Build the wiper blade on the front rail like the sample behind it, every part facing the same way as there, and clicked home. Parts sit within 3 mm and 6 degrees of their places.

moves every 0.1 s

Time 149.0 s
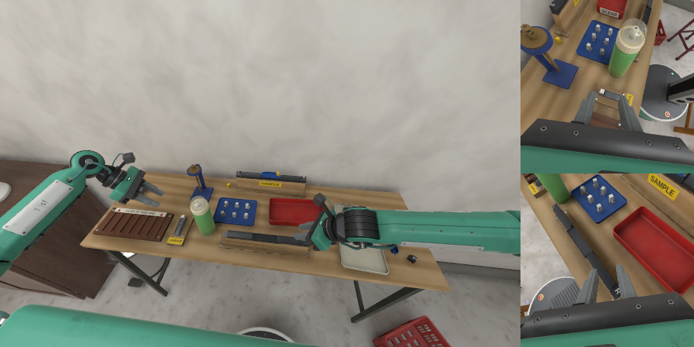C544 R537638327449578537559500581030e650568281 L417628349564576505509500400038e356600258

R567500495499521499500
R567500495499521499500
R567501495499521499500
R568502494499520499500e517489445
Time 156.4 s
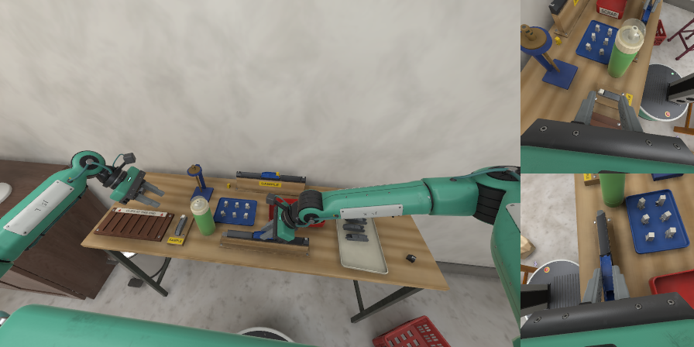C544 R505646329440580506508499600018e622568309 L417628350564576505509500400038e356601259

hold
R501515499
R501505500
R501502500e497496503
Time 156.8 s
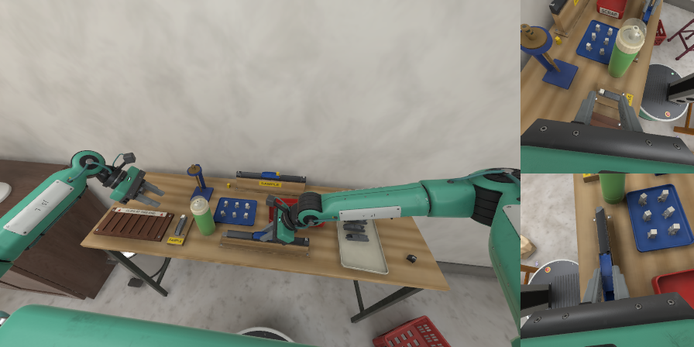C544 R505648329441580505509500600017e622570309 L417628349564576505509500400038e356600258

R501499500e497495503
R501497500e499495502
Re500497501
hold
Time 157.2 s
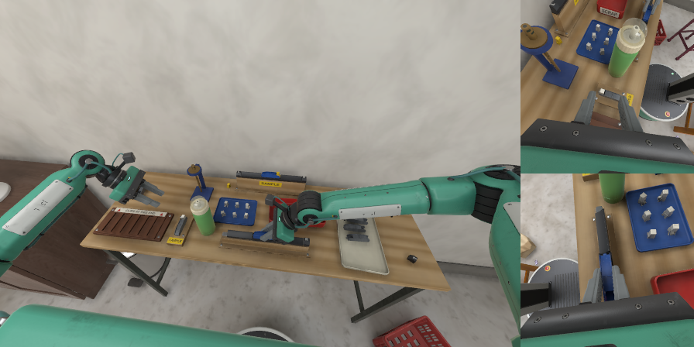C544 R505647328442581505508500600017e621568309 L417627349564576505509500400038e356600257

hold
hold
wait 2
R502500498
hold
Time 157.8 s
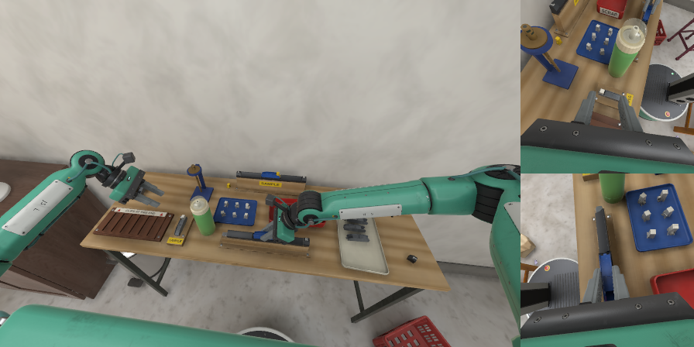C544 R505647328442581505508500600017e622568308 L417627349564576505509500400038e356600257

hold
R501499499
hold
R501499499500500500510
hold
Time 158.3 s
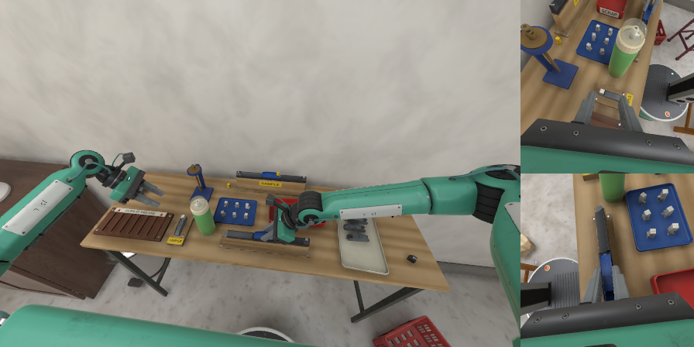C544 R505647328442581505508500600023e622568308 L417627349564576505509500400038e356600257

hold
hold
R501498499
R501492499
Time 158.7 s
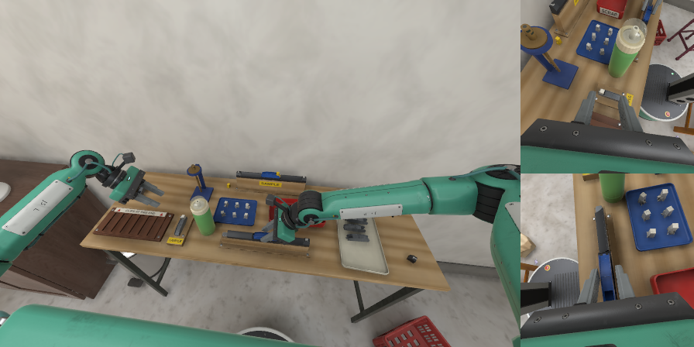C544 R506646328442581505508500600027e622568308 L417627349564576505509500400038e356600257

R501484499
R501482499
R501485499
R501491498
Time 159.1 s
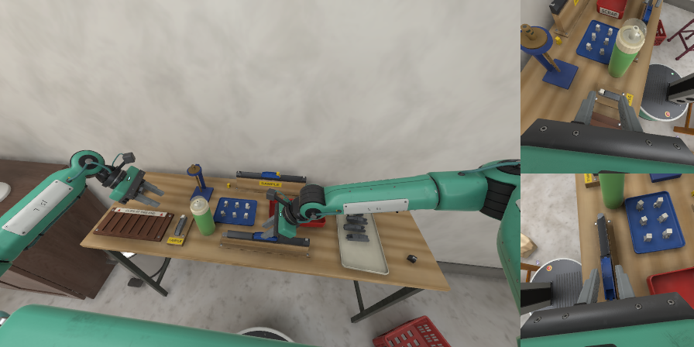C544 R506640328442581505508500600027e623564308 L417627349564576505509500400038e356600257

hold
R501499499
hold
R501500499500500501473
hold
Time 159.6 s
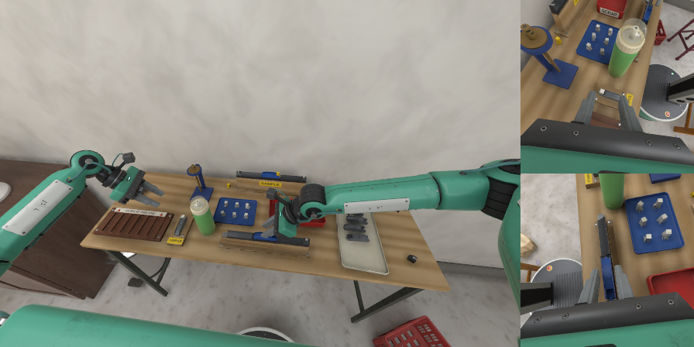C544 R506640328442581505508500600015e623564308 L417628349564576505509500400038e356600257

hold
hold
hold
R500502499
R501505499e497500502
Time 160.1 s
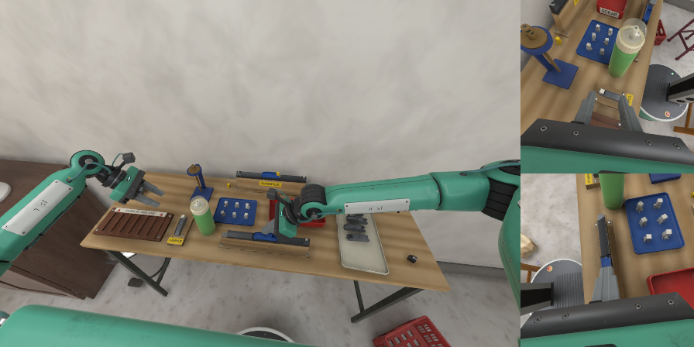C544 R506640328441581505508500600000e623564308 L417627349564576505509500400038e356600257

R501508499
R501509499
R501509498
R501507498
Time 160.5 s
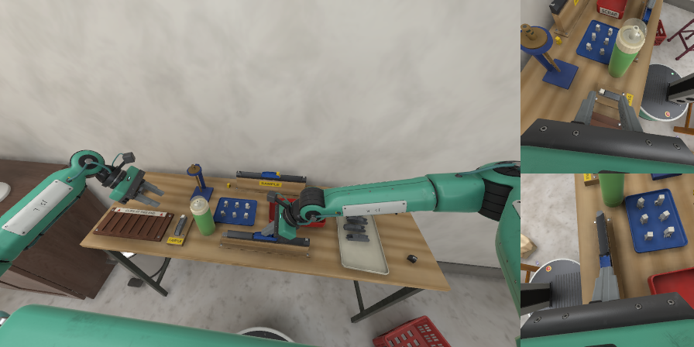C544 R506643329441581505508500600000e623565308 L417627349564576505509500400038e356600258

R501510498
R501512498499500499500
R501514497
R501516496
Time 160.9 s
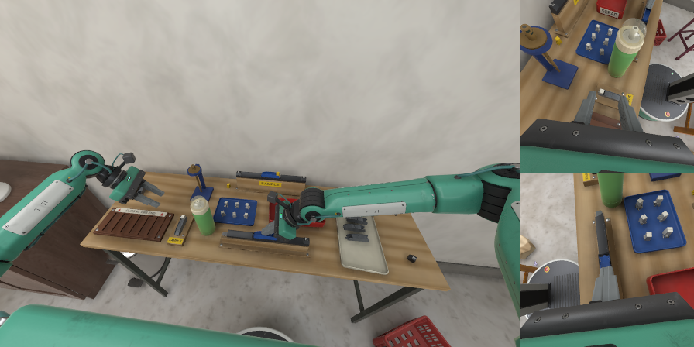C544 R506644330440580506508499600000e623566308 L417627349564576505509500400038e356600258

hold
hold
R500512494
R500507494
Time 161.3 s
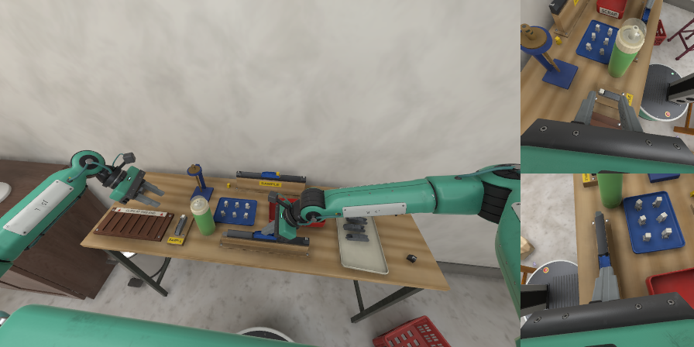C544 R506644330440580507508498600000e623567308 L417628349564576505509500400038e356600258

R500501495
R501496496
R501496496
hold
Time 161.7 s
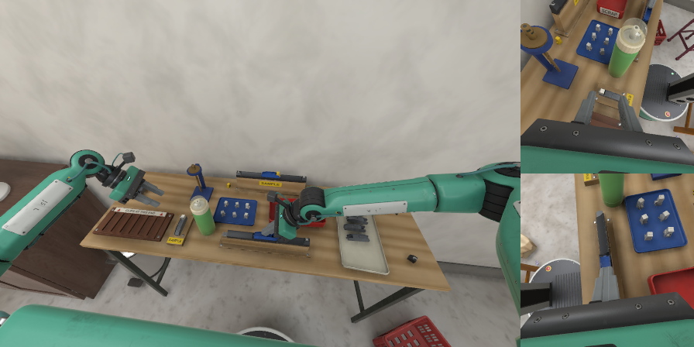C544 R506643328442581505508500600000e623565308 L417627349564576505509500400038e356600257

hold
R500499499
hold
hold
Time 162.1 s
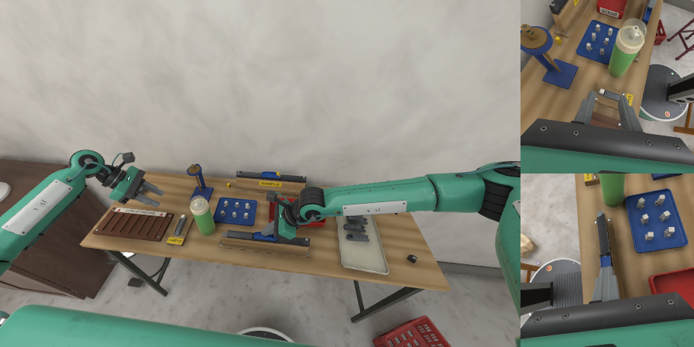C544 R506642328442581505508500600000e623565308 L417627349564576505509500400038e356600257

R501501499
R501504499
R501507499
R501509498
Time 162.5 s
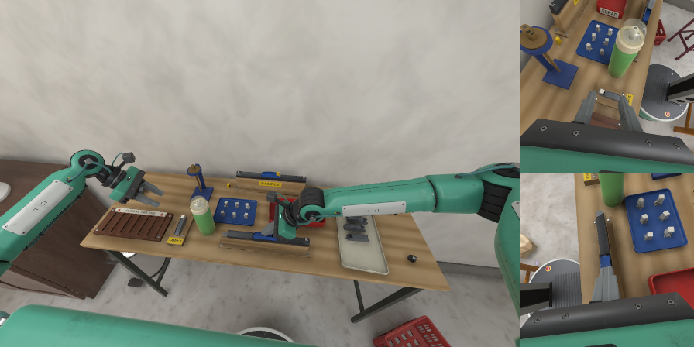C544 R506643329441581505508500600000e623566308 L417627349564576505509500400038e356600258

R501513497e496505502
R501516497
R501519496
R501522495
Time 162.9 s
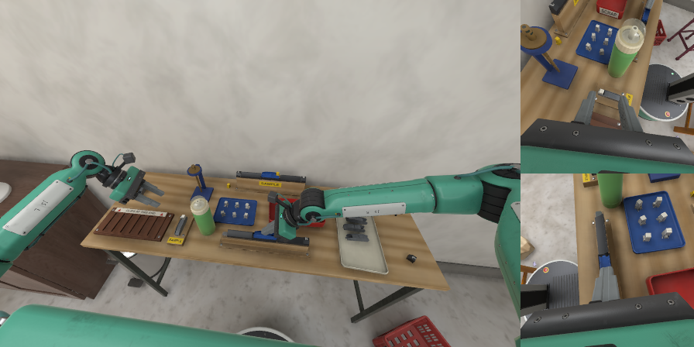C544 R506644330440580507508498600000e623566309 L417628349564576505509500400038e356600258

hold
hold
R501516494
R501510494
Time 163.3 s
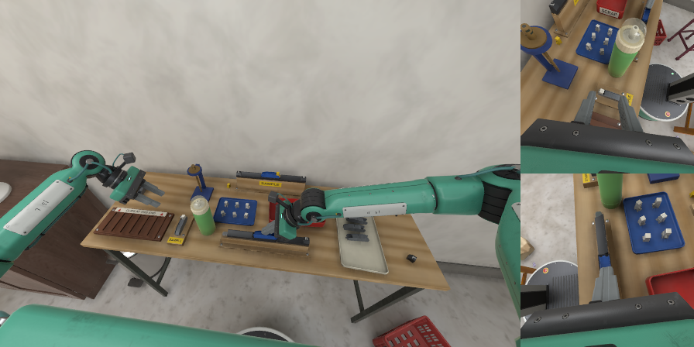C544 R506644330440580507508498600000e623567308 L417628350564576505509500400038e356600258

R501503494
R501496495
R501495496
hold
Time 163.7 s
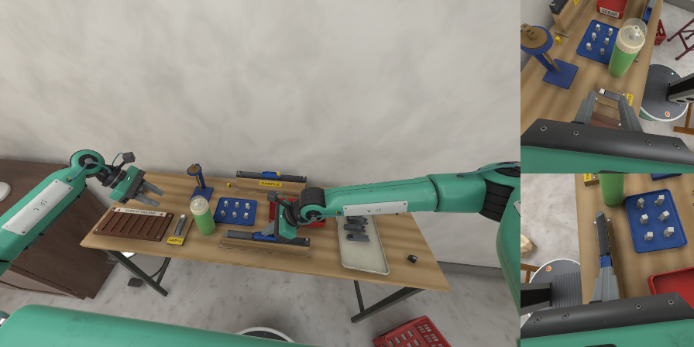C544 R506642328441581505508500600000e623565308 L417627349564576505508500400038e356600258

hold
R500499499
hold
hold
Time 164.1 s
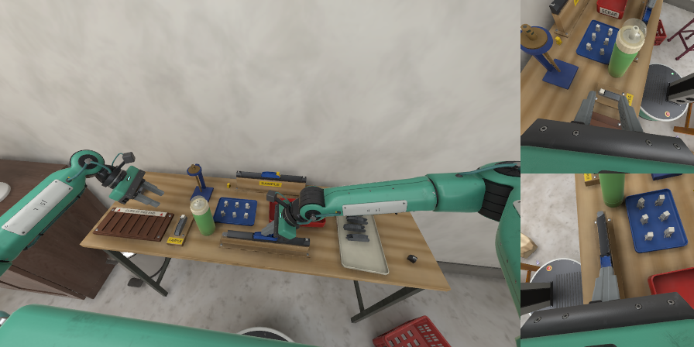C544 R506642328442581505508500600000e623565308 L417627349564576505509500400038e356600257

R501502499
R501504499
R500504499
R499503498
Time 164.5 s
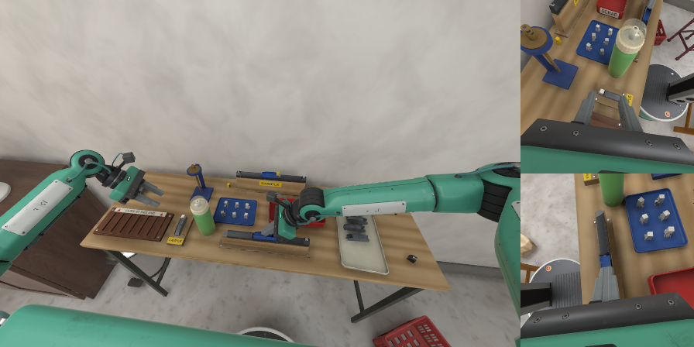C544 R506643329442581505508500600000e623566308 L417627349564576505509500400038e356600258

R498503498
R497503498
hold
hold
hold
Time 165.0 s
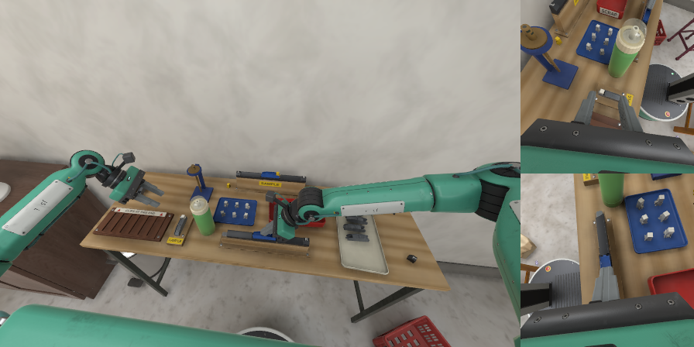C544 R505643329442581505509500600000e622566309 L417627349564576505509500400038e356600258

R499505497
R499507497
R499512496
R499513497e496506502
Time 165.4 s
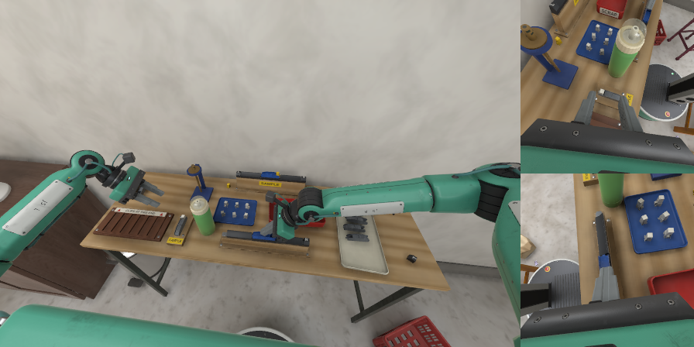C544 R505644329441581506509499600000e622567309 L417627349564576505509500400038e356600258

R499515496e494506503
R499516496
R499517495
R499516495
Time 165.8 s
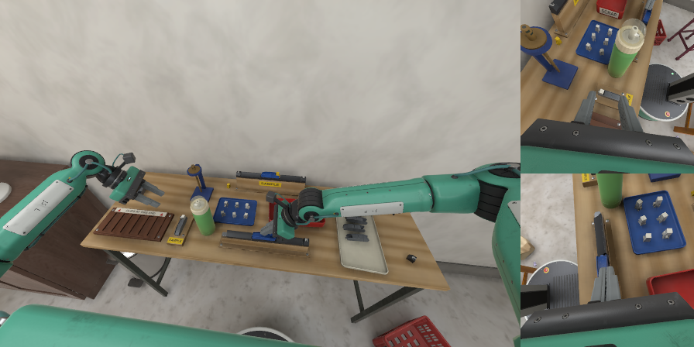C544 R505644330440580507509498600000e622567309 L417628349564576505509500400038e356600258

R499511494
R499506494
R500500494
R501495494
